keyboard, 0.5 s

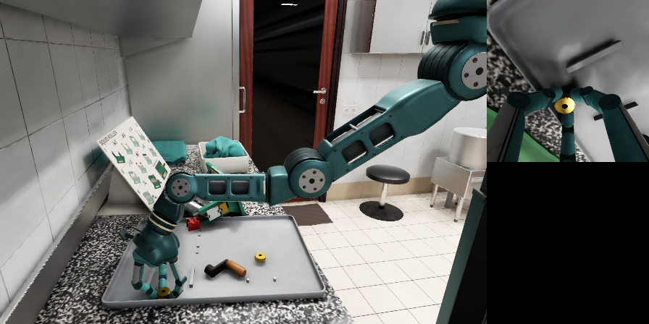R -182 496 541, 0 100 0, 80 0 60, 23, tips 0 -18 153, 11 6 153, -25 15 153. Base. Camera 1358, 0 33 94, 100 -1 0

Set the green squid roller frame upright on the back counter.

> d9 r37 w4 q4 j3 x15
